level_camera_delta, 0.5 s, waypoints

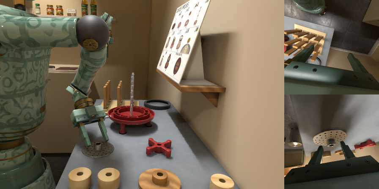R -142 331 639, 44 72 -54, 78 0 63, 57. L -219 86 1261, 0 100 0, -10 0 100, 110. Base. Camera 362, 1 24 97, 100 -4 0

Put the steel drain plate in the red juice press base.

R502508497501500500500 L500500500 B500500500
